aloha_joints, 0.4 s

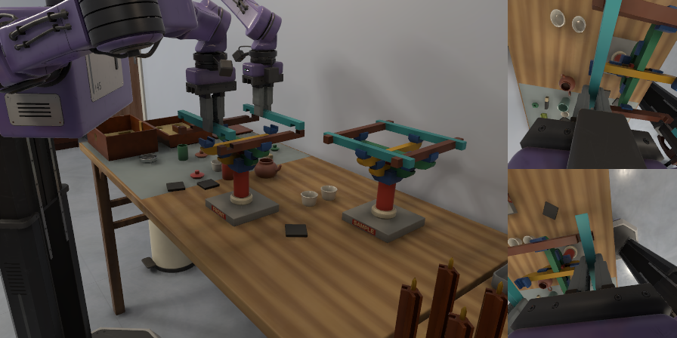R joints 108 35 81 121 -45 -102 -12, 375 -62 1057, 0 -1 -100, -79 -61 0, 15. L joints 134 28 44 106 -35 -75 22, 477 136 1043, 0 0 -100, -79 -61 0, 15. Torso joints 804. Base. Camera 506 -956 1304, -4 93 -36, 100 5 0
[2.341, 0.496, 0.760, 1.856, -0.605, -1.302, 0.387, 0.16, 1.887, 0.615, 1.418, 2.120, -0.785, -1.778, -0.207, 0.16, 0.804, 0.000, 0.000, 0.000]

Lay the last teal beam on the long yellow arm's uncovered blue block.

[2.342, 0.498, 0.760, 1.858, -0.605, -1.301, 0.387, 0.08, 1.856, 0.536, 1.409, 2.079, -0.834, -1.733, -0.190, 0.08, 0.804, 0.000, 0.000, 0.000]
